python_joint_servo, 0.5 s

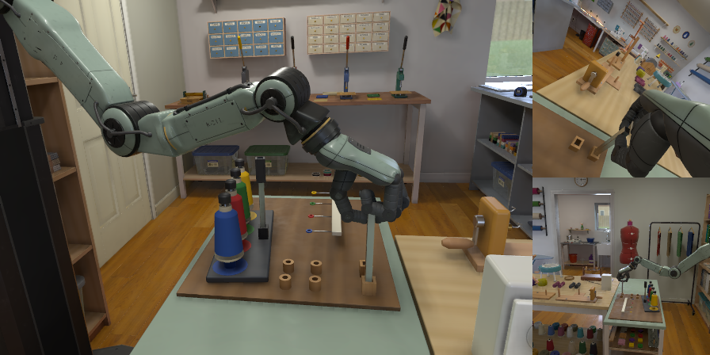R joints 12 39 69 11 -68 -15, 831 -97 1000, 9 0 -100, 99 6 9, 0, tips 22 41 128, 25 67 130, 8 53 83, -14 48 75. Torso joints 722. Camera 846 -699 1282, -30 90 -31, 95 30 -4
arm.servo_j([0.201, 0.687, 1.206, 0.185, -1.183, -0.265])
arm.gripper.move(0.000)
arm.move_thumb(0.022, 0.041, 0.128)
arm.move_index(0.025, 0.067, 0.130)
arm.move_middle(0.008, 0.053, 0.083)
arm.move_ring(-0.014, 0.048, 0.075)
torso.move(0.722)

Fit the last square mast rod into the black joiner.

arm.servo_j([0.201, 0.683, 1.205, 0.185, -1.178, -0.266])
arm.move_thumb(0.023, 0.046, 0.126)
arm.move_index(0.026, 0.062, 0.127)
arm.move_middle(0.008, 0.053, 0.077)
arm.move_ring(-0.014, 0.050, 0.069)
torso.move(0.737)
